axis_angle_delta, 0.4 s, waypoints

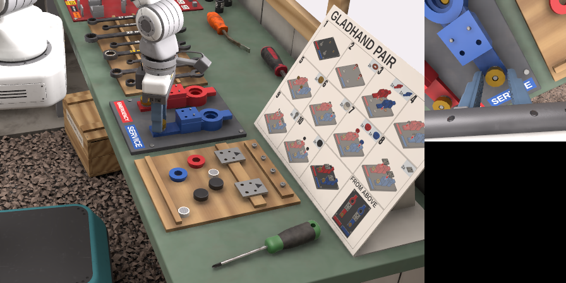R 355 -331 40, 1 0 -100, -32 -95 0, 34. Base. Camera 193 -1447 775, 20 80 -57, 98 -20 5

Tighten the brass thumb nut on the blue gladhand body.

position: -0.1 0.0 0.0; rotation: 0.00 0.00 1.00 54.8; gripper: 3.2
base: 0.0 0.0 0.0
